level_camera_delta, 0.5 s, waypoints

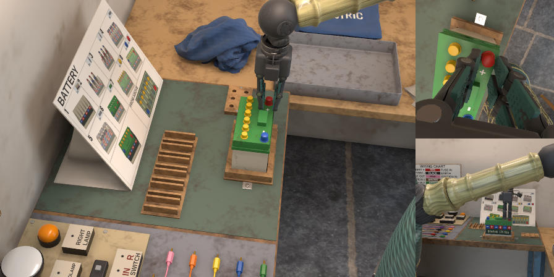R 166 982 1139, 0 100 0, 99 0 -15, 22. Camera 1133, 1 70 71, 100 -2 0

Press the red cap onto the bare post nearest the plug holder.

R501456502500500500540
